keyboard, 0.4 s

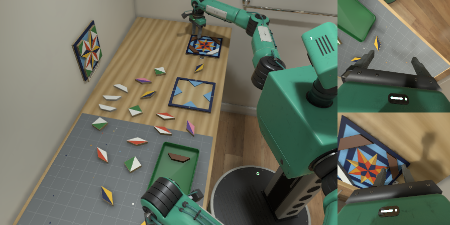R 168 932 1457, 0 100 -1, -53 1 85, 46. L -18 764 234, 0 100 0, 22 0 -97, 110. Base. Camera 975, 0 76 66, 100 1 0

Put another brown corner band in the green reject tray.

R> f15 w1
